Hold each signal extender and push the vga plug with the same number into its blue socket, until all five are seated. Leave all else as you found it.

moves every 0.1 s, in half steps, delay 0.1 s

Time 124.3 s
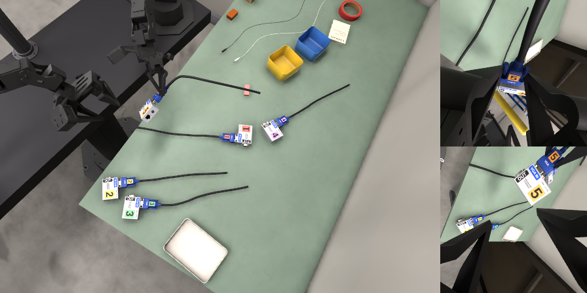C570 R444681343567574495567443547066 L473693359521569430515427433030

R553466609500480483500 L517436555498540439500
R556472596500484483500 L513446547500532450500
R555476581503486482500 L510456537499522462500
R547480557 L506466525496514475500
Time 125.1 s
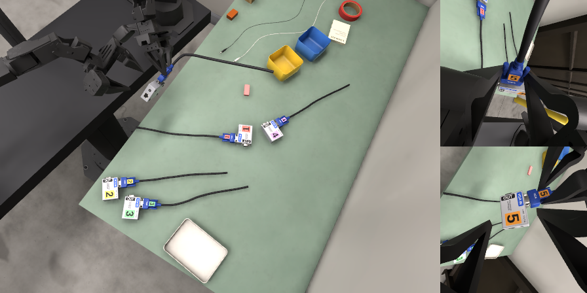C570 R457681363574568503555437554066 L476686368529562427472432432030

R508476503
hold
hold
R507474498505498494500
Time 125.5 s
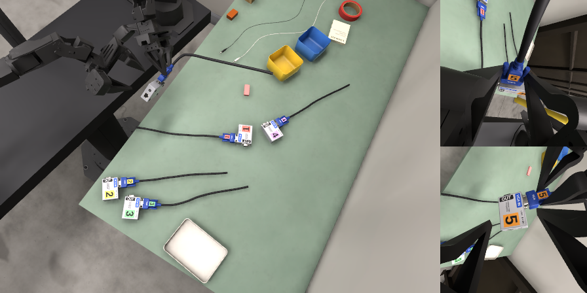C570 R457681364574567503555437555066 L476686368529562427472432432030

R510476493
R521494488502496494500
R529514481501496496500
R536526479501496496500
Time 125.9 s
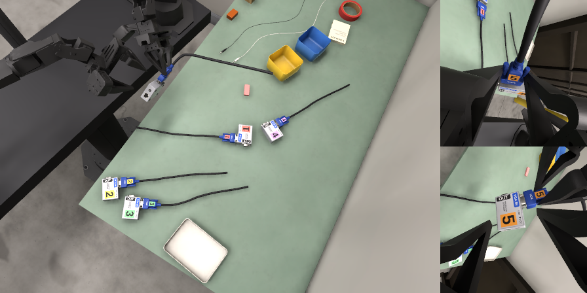C570 R460681363575566505553436555066 L476686368529562427472432432030

R540526477
R537510480502498494500
R532496487503498492500
R525482494
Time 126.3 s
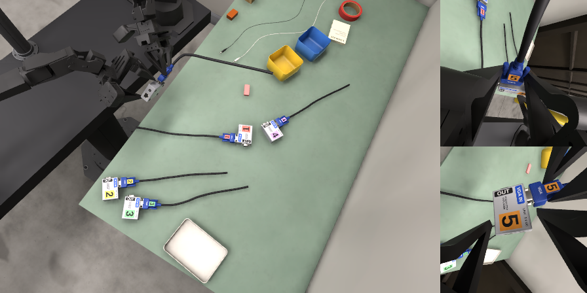C570 R465687360575566506552435556066 L476686368529562427472432432030

R517476498505498494460
R510474500504498495460
R507474500504500495460
R504474501504500495490
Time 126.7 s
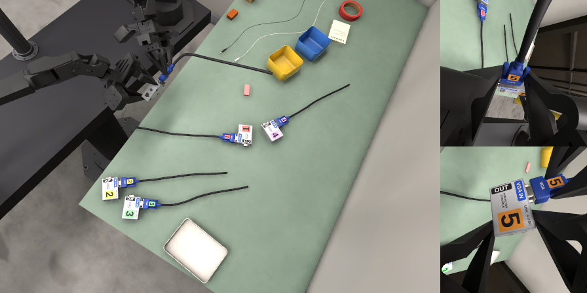C570 R466688359575566506552435556049 L477686368529562427472433431030

R504474501504500495490
R504474501504500495490
hold
hold
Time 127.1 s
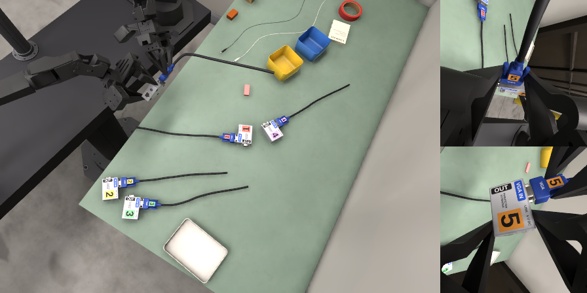C570 R467688359575566507552435556049 L477686368529562427472433431030

hold
hold
hold
hold
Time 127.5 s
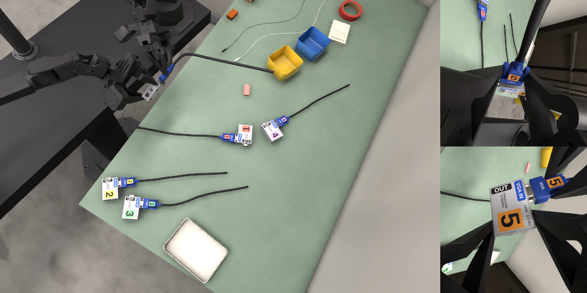C570 R467688359575566507552435556049 L477686368529562427472433431030

hold
R501466506503498492500 L488480499494504501500
R498458513504498491500 L482484497494506501500
R495446524507496488500 L471488496496508502500
R491434533509494484500 L459492495498510503500
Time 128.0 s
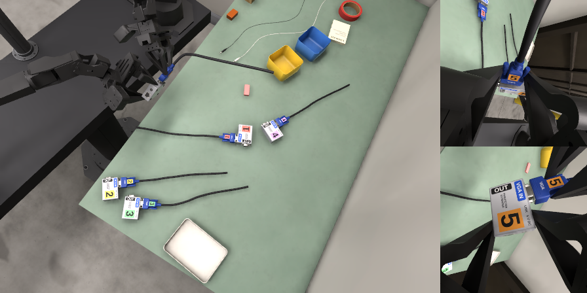C570 R467688359575566507552435556049 L477686369529562427472433431030

R487422545512490481500 L449498492498514503500
R484412555513488480500 L437502491499516504500
R482404561516488479500 L430504487499518504500
R478398566517488478500 L422506487500520507500
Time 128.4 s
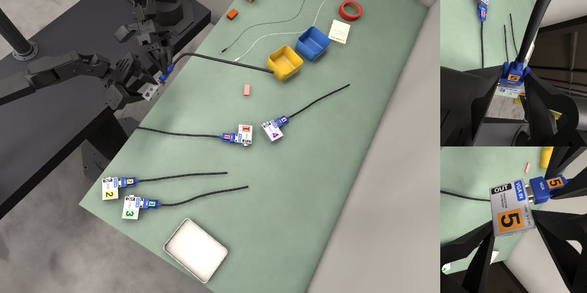C570 R467687359576565507550436557050 L477686369529562427472433431030

hold
R479400564518490479500 L425504487
R486416549518494483500 L444498488498514503500
R492434531514498488500 L464490491496508502500
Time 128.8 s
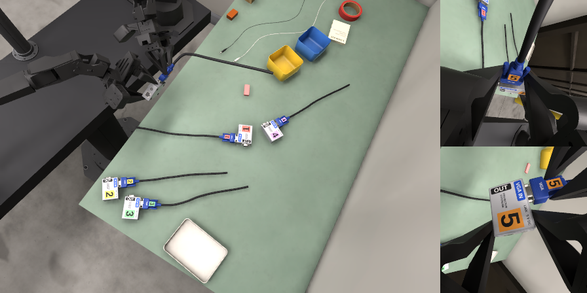C570 R467687360576565507550436558050 L476686369529563427473433431030

R497452510510502493500 L486482495496502499500
R502470494508506496500 L505478496494498498500
R505478486507506498500 L516476499494496498500
R509480482504506498500 L520474500
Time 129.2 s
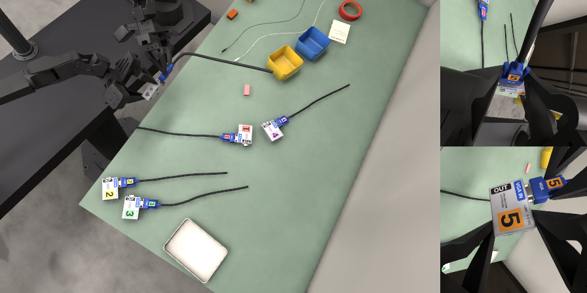C570 R466687360575565506551435557049 L476686369529562427473433431030

R506474489504502495500 L511478498494498498500
R505466496503500492500 L502480497496500499500
R504462498 L501480496
hold
hold
L500486497
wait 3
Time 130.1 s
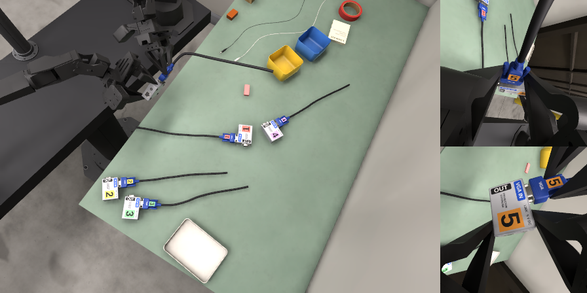C570 R466687360575566507552435556049 L476686369529562427473433431030

hold
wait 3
L500486497497500500514
hold
hold
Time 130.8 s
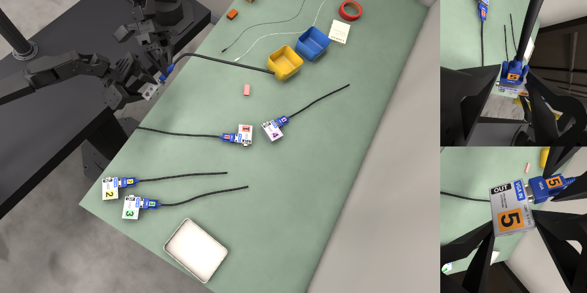C570 R466687360575565507552435556049 L476686369529562427473433431044

hold
L500484497
L498482499496500499500
L499478502
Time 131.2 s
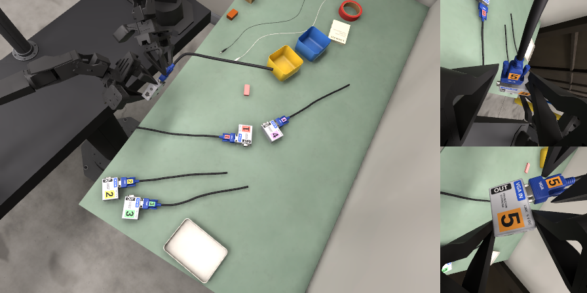C570 R466687360575565507552435556049 L476686369529563428473433431044

L494476505
L491472508
L486466515
R504468498505500494500 L486462522
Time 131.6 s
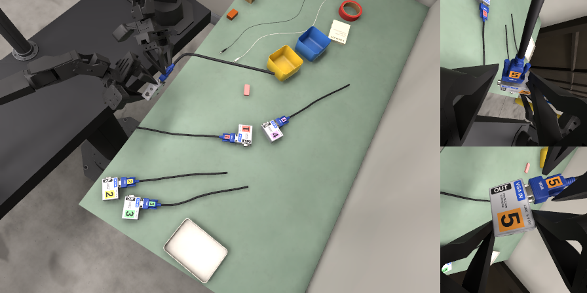C570 R467687360575565507552435556049 L475686370530563428473433431044

R504480501507502498500 L489460529492498501500
R504496501512504501500 L495460536492496501500
R506510505524510505500 L510464540493492500500
R508520506538516509500 L526466542494490498500
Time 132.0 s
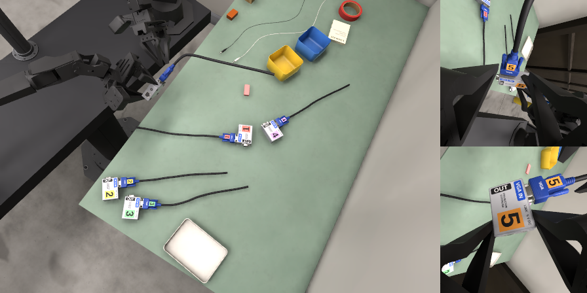C570 R466690360574567508554434552049 L474681375531561427474432432044

R510534510554524515500 L541472543496486499500
R510548513566530522500 L553476542494482501500
R512560517574536528500 L563482539494482501500
R514566518577540530500 L564486535496482499500
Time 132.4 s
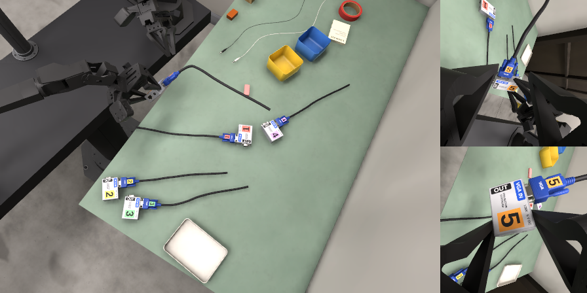C570 R468699363568571520568430520049 L481679381537561429480431430044

R511570518576542532500 L559490531496484499500
R510572517574544535500 L548492526496488499500
R510574517573548537500 L537492520496490499500
R514578515571550538500 L526492515
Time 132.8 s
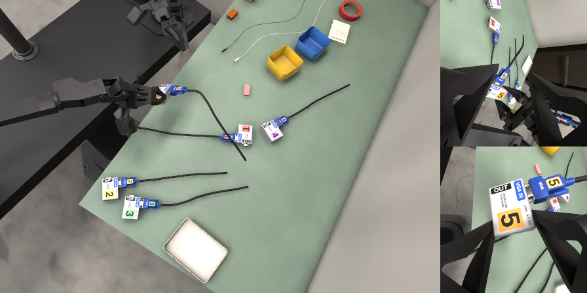C570 R469713365559574533581447474049 L490680385543561433485431429044

R516582512567550537500 L516492509496496499500
R517586510559546534500 L508490506
R517590508550542530500
R516588505539534521500
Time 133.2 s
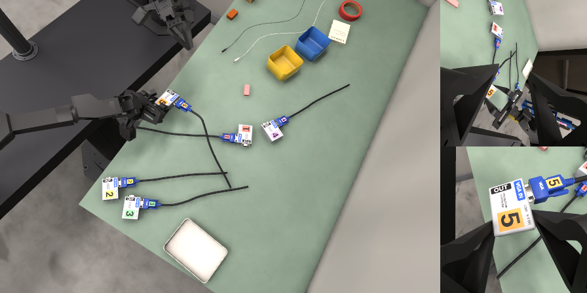C570 R470730368553573543577479440049 L492680386544561434486431429044

R513582502525524514500
R511570498515514506500
R508550499
R507530500
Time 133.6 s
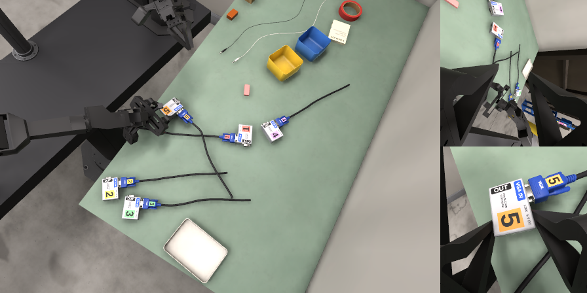C570 R471744368552573545573491432049 L492680386544561434486431429044

R506510499
R506496499502504497517
R506492499501502498500
hold
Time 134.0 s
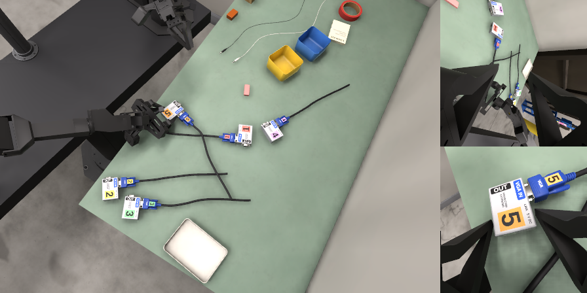C570 R471747368552572545572491431066 L492680386544561434486431429044

R504488501 L502488501
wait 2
R512462501502500494500
R516442499503500492500
R512420494504500491500
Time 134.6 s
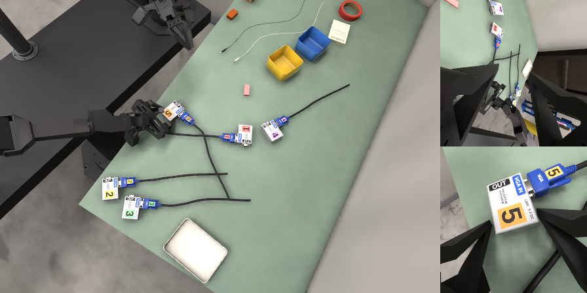C570 R471748368552573545572492431066 L492680386544560433486431429044

R511398486504502491500
R509370467507506488500
R508354446507510488500
R509352414506516485500
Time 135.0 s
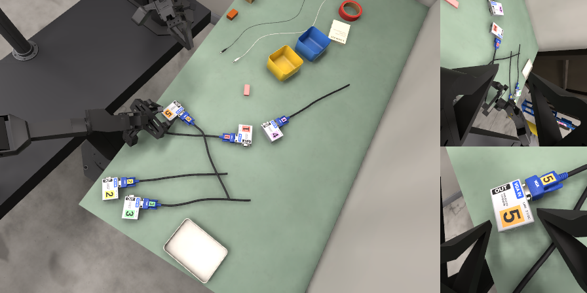C570 R470741365553572545571491430066 L492680386544560433486431429044

R512354387506520485500
R513362362506526482500
R513370348506528482500
R509384344505530484500
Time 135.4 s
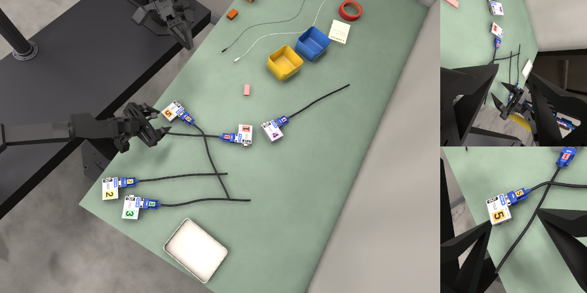C570 R470726348560570540563490423066 L492680386544560433486431429044

R503398352505528484500
R499414374504524485500
R496426402502520487500
R496438435
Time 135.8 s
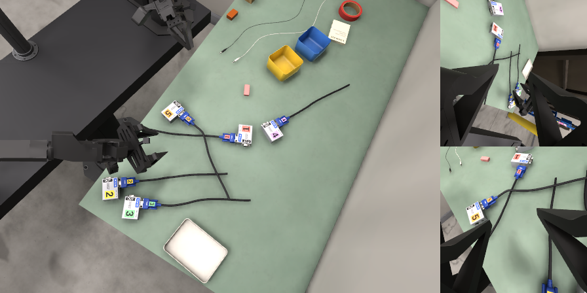C570 R471717325568567531551488415066 L492680386544560433486431429044

R497446463503508490500
R500452483
hold
hold
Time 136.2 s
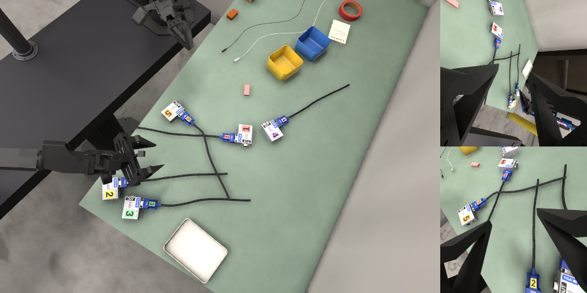C570 R470716319570566528547488413066 L492680386544560433486431429044

hold
hold
hold
hold
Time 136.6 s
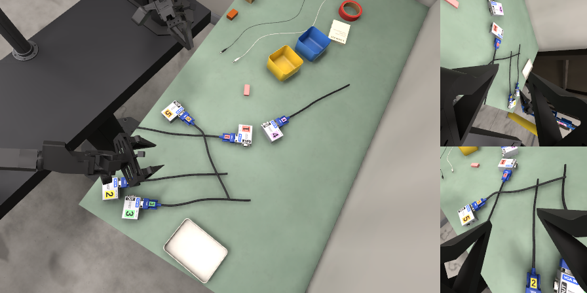C570 R470716319570566528547488413066 L492680386544560433486431429044

hold
hold
hold
hold
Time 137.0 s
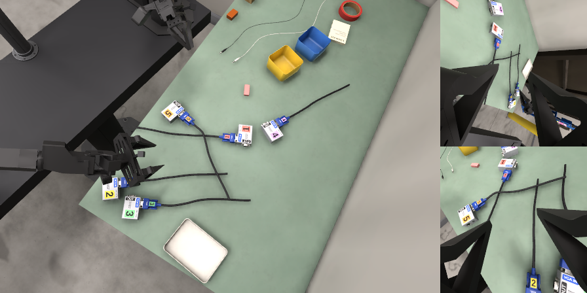C570 R470716319570566528547488413066 L492680386544560433486431429044

done
